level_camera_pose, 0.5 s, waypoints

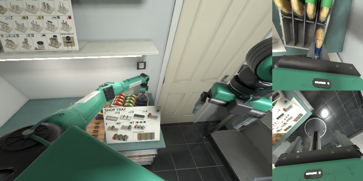R 270 285 170, 0 100 0, 90 0 -44, 110. L 70 682 661, 0 100 -1, 19 1 98, 17. Base. Head 26 43. Camera 810, 0 68 73, 100 0 0
R568571292500600500590500456110 L517671415500600499519501598017 B500500500 E500500

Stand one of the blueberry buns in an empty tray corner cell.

L517681415500600499519501598032
